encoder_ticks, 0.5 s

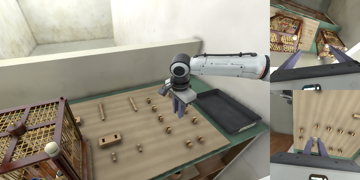R joints 101 65 -109 107 83 -89 133, 432 -391 149, -1 -22 -98, 100 -2 0, 23. L joints 142 82 -89 129 101 -114 66, 340 382 430, 47 18 -87, -35 94 0, 128. Torso joints 405. Base. Head -25 37. Camera 149 -37 588, 72 -34 -60, -42 -91 0
3196,2788,812,3265,2989,1037,3560,23,3660,2979,1040,3521,3203,750,2795,128,405,0,0,2048,1765,2470

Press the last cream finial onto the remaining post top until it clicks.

3238,2629,876,3268,3056,989,3474,0,3660,2979,1040,3520,3203,750,2794,128,405,0,0,2048,1765,2470
